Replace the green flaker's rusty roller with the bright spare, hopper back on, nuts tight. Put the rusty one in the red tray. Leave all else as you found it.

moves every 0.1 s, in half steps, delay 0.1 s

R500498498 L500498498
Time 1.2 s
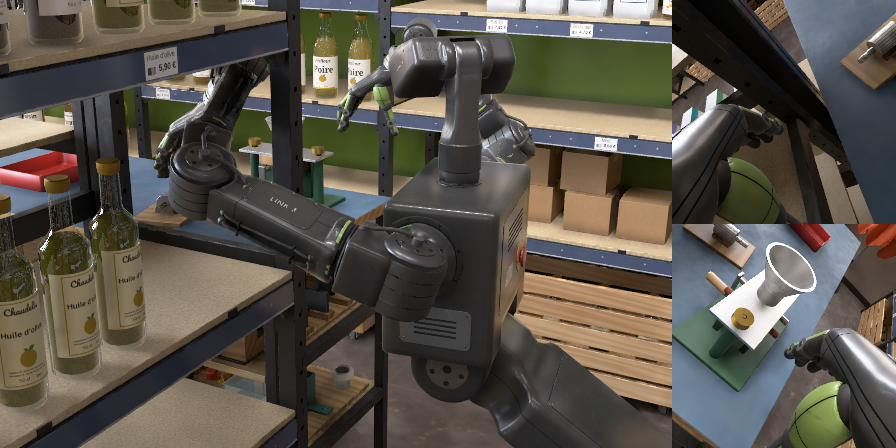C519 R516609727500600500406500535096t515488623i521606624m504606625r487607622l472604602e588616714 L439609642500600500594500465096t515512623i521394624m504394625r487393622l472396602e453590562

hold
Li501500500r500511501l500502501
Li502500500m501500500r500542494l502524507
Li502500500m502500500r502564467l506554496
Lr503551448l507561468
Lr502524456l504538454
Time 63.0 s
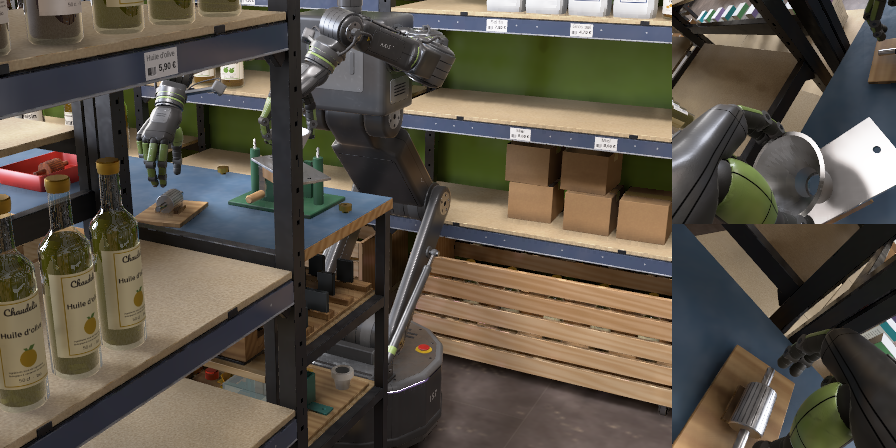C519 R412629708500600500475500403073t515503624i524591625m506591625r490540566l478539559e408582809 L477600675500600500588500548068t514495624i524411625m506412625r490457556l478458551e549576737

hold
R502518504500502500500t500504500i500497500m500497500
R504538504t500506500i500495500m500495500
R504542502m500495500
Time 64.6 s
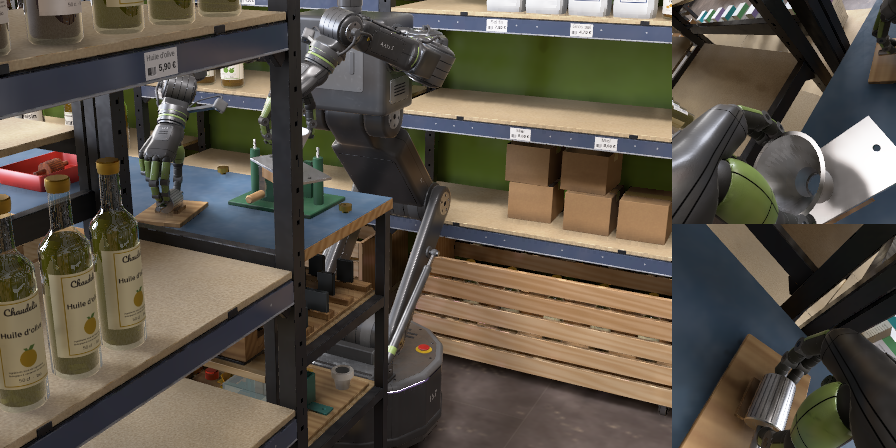C519 R413638708500600500474500403049t515515624i523579626m506579626r490540566l478539560e409587808 L477600675500600500588500548068t516495624i523411625m506413625r490457556l478458551e549576737

Ri500495500
Rt501510499i500496499m500494498r500500499
Rt502530492i499486497m500483495r500500497l501500498
Rt505547482i498476494m499475491
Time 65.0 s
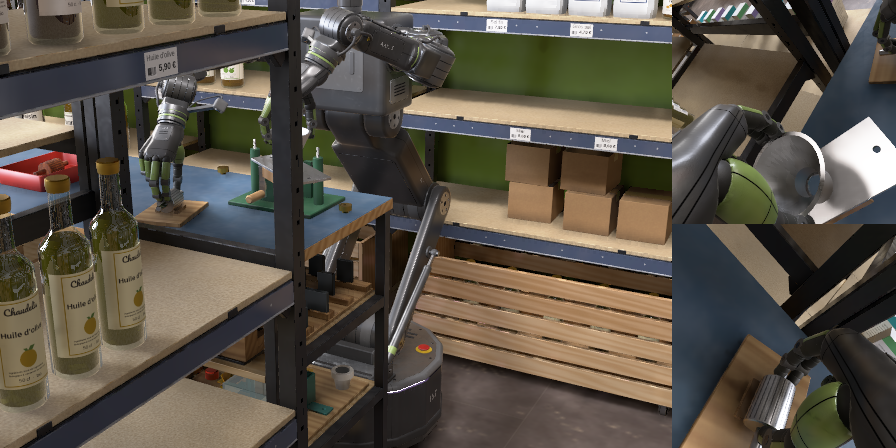C519 R413638708500600500474500403045t515517624i524577625m506577625r490540565l479539559e409587808 L477600675500600500588500548068t514495624i523411625m506413625r490457556l478458551e549576737

Rt506551478i498474493m499474490r500500497l501500497
Rt506552477i497472492m499472490r500500497
Rm499472489r500500497l501500497
Rt506551476i497471492r500500497
Rr500500497l500500498
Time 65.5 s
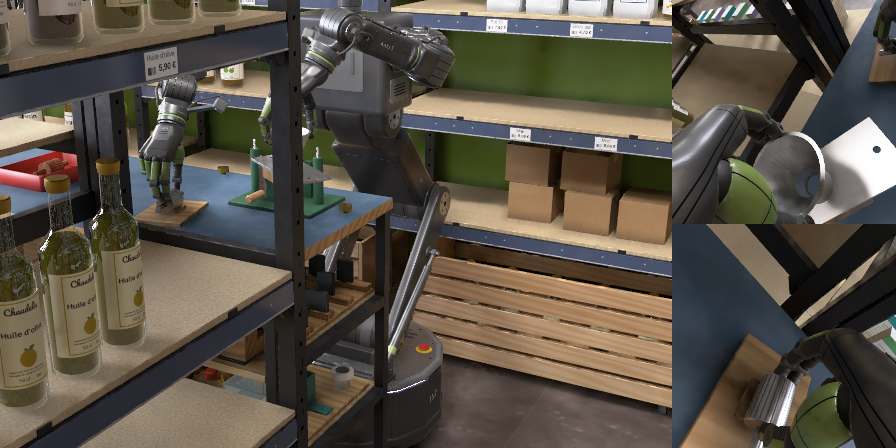C519 R413638708500600500474500403043t515518624i523576625m507577625r491540561l479539555e409587808 L477600675500600500588500548068t514495624i523411625m506413625r490457556l478458551e549576737

Rl500500498
Rr500501497l500500498
hold
hold
R500486504r499501499l500501499
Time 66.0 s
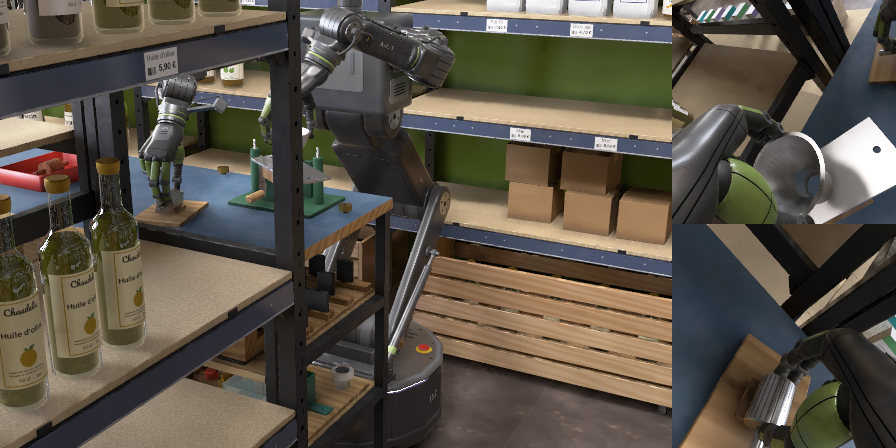C519 R413638708500600500474500403043t515519624i524577625m507577625r491540557l479539552e409587808 L477600675500600500588500548068t514495624i523411625m506413625r490457556l478458551e549576737

R500466504
R508440505498502500500
R525422510498504500500r500502499l500501499
R549418517500506500500
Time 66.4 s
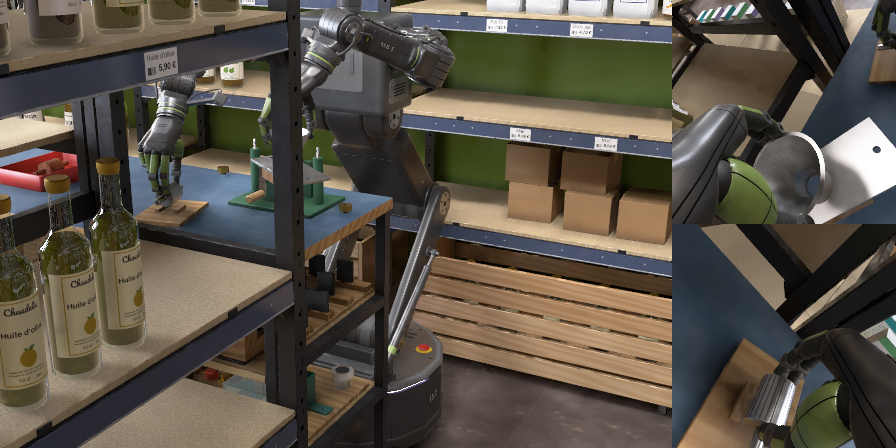C519 R414630709500600500473500404043t515518624i524577625m506577625r490541557l479540552e408582809 L477600675500600500588500548068t514495624i523411625m506413625r490457556l478458551e549576737

R573430523500510500500
R588444526500512500500e515464489
R594452527500512500500e521464487
R594452529500514500500e527466484
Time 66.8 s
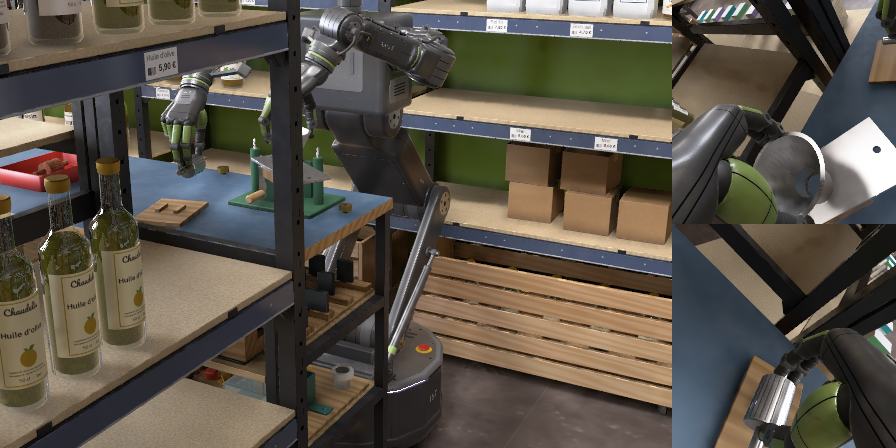C519 R430617713500600500466500406043t515518624i524576625m506577625r490543556l478541551e410574808 L477600675500600500588500548068t514495624i523411625m506413625r490457556l478458551e549575737

R594454531500514500500e533470480
R596450529500514500500e542470477
R596454529500514500500e548470475
R598462529500512500500e552468478
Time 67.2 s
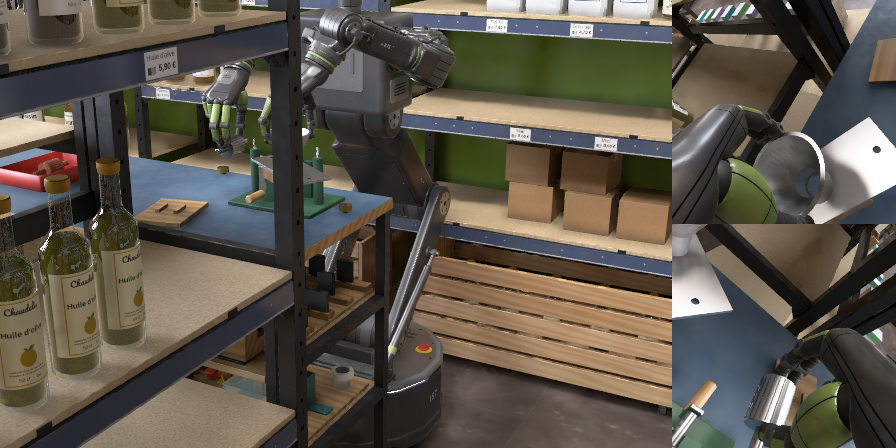C519 R451608719500600500456500410043t515518624i524576625m506577625r490543556l478541551e418567803 L477600675500600500588500548068t514495624i523411625m506413625r490457556l478458551e549575737

R600472531500510500500
R592486529500508500500
R577504523
R553528518 Lt503465496
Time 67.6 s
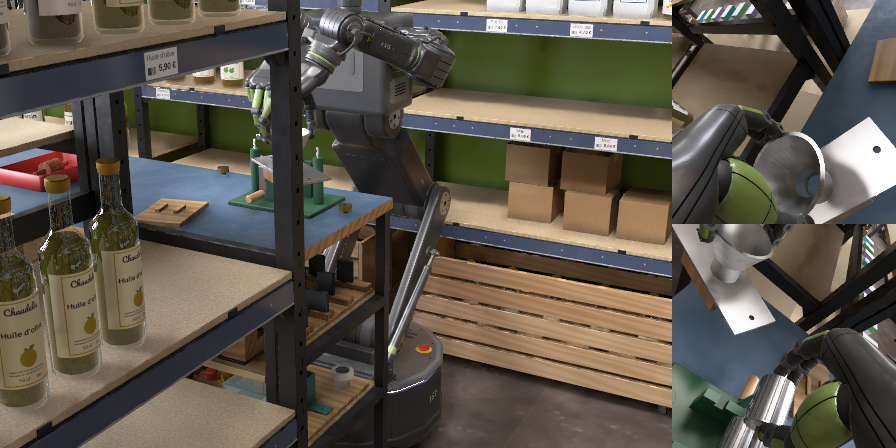C519 R471605724500600500450499413043t515518624i524576625m506577625r490543556l478541551e428564799 L477600675500600500588500548068t514495624i523411625m506413625r490457556l478458551e549576737

R531548514
R513548509
R504536504
R500518504
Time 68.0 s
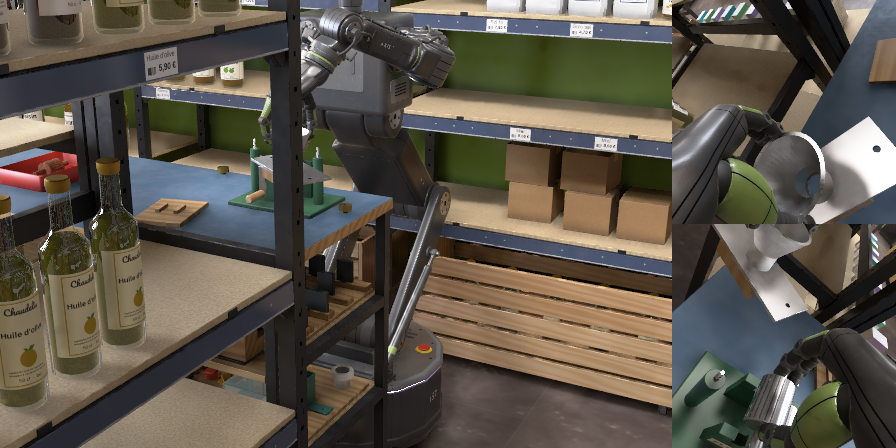C519 R477615726500600500450500413043t515518624i524576625m506577625r490543556l478541551e430570797 L477600675500600500588500548068t515495624i523411625m506413625r490457556l478458551e548576737

R500504504
hold
hold
R500494504
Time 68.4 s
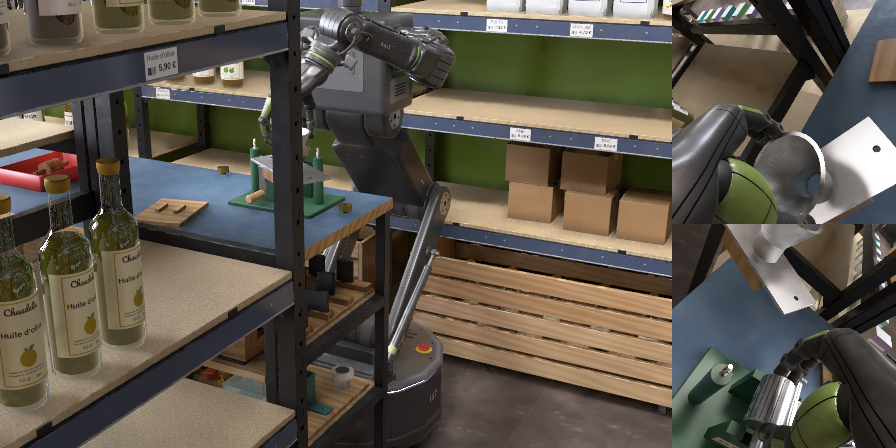C519 R478617726500600500450500413043t515518624i524576625m506577625r490543556l478541551e430570797 L477600675500600500588500548068t515495624i523411625m506413625r490457556l478458551e549576737

R500496504
R498502502
R498504502
R498506502
R498506504
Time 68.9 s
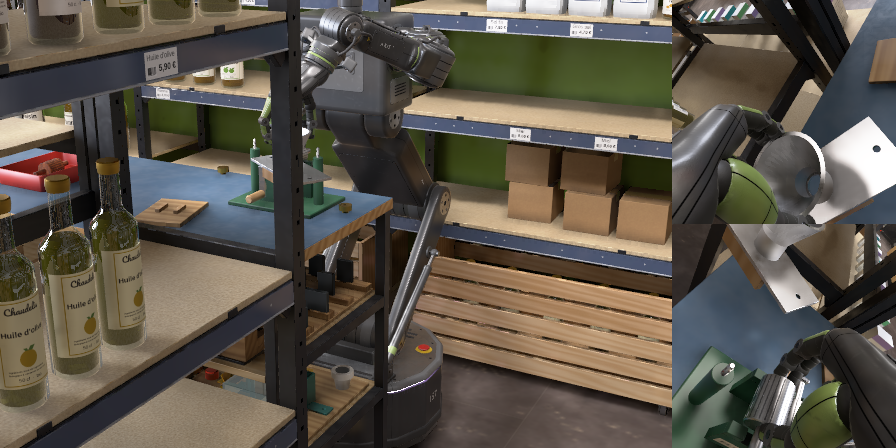C519 R477619726500600500450500413043t515518624i524576625m506577625r490543556l478541551e430572797 L477600675500600500588500548068t515495624i523411625m506413625r490457556l478458551e548576737

R500506504
R500504504e504498498
R500504504
R500504504
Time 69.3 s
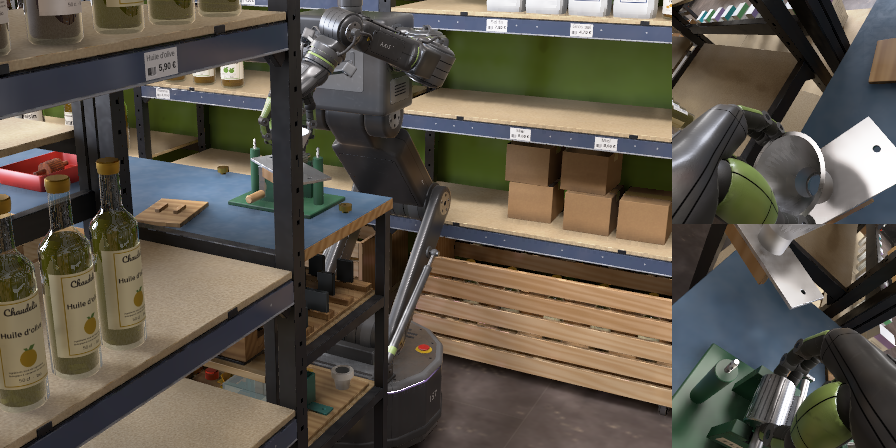C519 R477621726500600500450500413043t515518624i524576625m506577625r490543556l478541551e430572797 L477600675500600500588500548068t515495624i523411625m506413625r490457556l478458551e548575737

R500506504
R500506504
R500506504
R498506504
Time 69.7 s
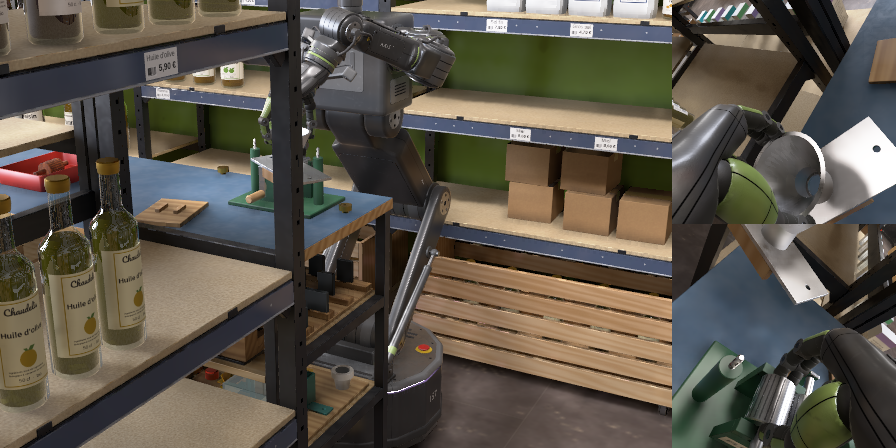C519 R477624726500600500450500413043t515518624i524576625m506577625r490543556l478541551e430573797 L477600675500600500588500548068t515495624i523411625m506413625r490457556l478458551e548576737

Lt501465496
hold
hold
R500494502500500500500
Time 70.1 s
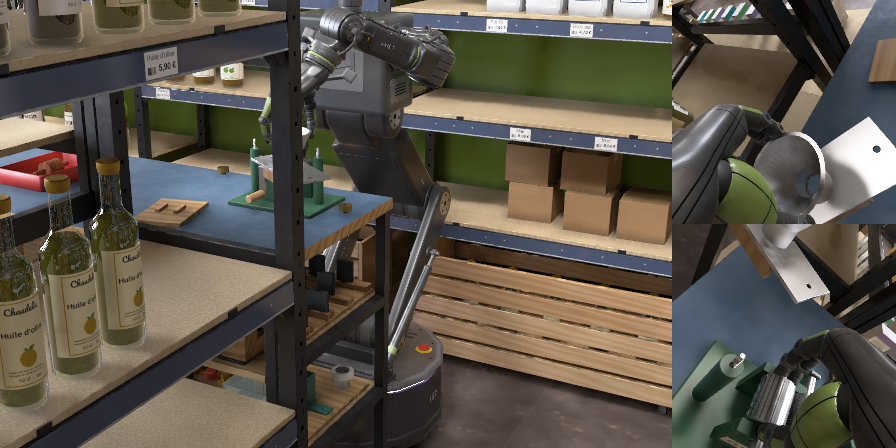C519 R477624726500600500450500413043t515518624i524576625m507577625r490543556l478541551e430574797 L477600675500600500588500548068t515495624i523411625m506413625r490457556l478458551e548576737

hold
hold
hold
R500494504
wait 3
R500498504t503541485i498478494m499479493
R500500504t501515497i499492499m500492498
R498502504t500499500i500501500m500501500
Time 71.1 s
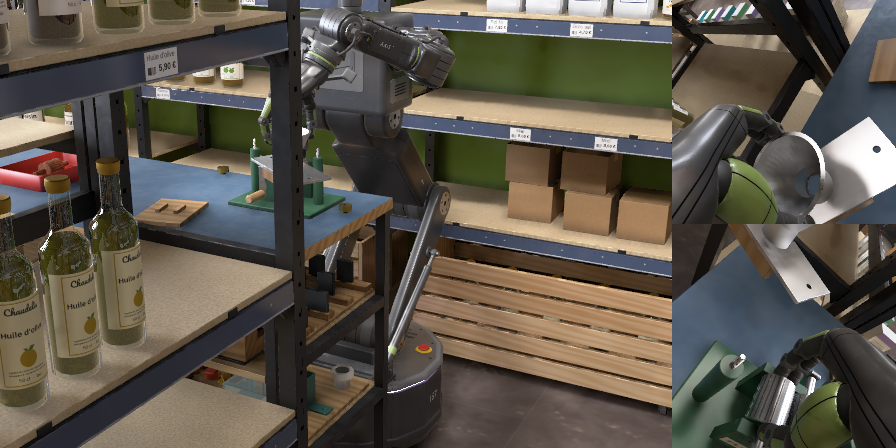C519 R477624726500600500450500413044t515518624i524577625m506577625r490543556l478541551e430574797 L477600675500600500588500548068t515495624i523411625m506413625r490457556l478458551e548575737

Rt500497500i500503500m500503500
Rt500496500i500506500m500505500
Rt500491499i500510500m500510500r500500503l500500503
Rt500493500i500511500m500510500r500499504l500499503
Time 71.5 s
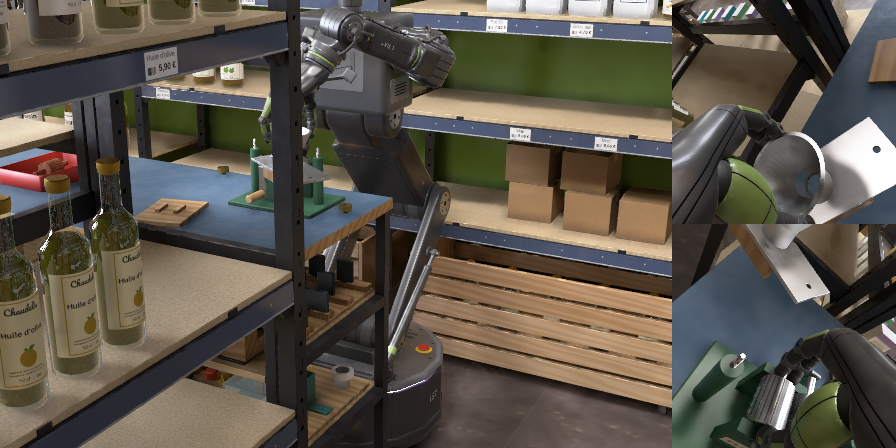C519 R477624726500600499450499413052t515514624i524580625m506580625r490543556l478541551e430574797 L477600675500600500588500548068t515495624i523411625m506413625r490457556l478458551e548576737

Rt500497500i500509500m500509500r500498507l501498506
R500498504t500502500i500499500m500507500r500499504l500499504
R500478504i500494500m500498500r499501503l500500503
R500456506t500503500i500493500m500493500r500500502l500500502 L500492506
